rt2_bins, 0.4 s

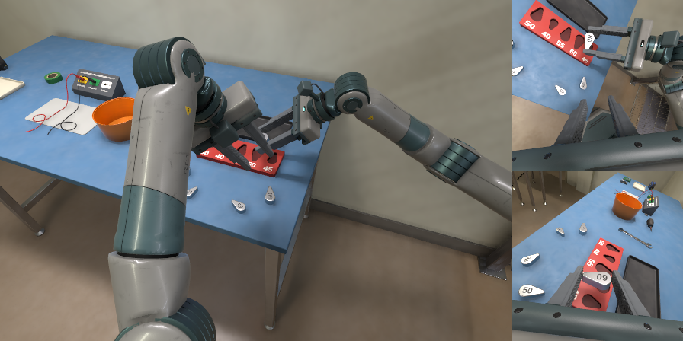R 806 126 95, 52 56 -64, 81 -57 16, 59. L 655 231 207, 3 -50 -87, -24 -85 48, 43. Camera 283 438 618, 60 -33 -73, -50 -87 -2

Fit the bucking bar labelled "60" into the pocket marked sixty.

0 142 127 106 160 130 100 157 128 128 128 128 128 128 170
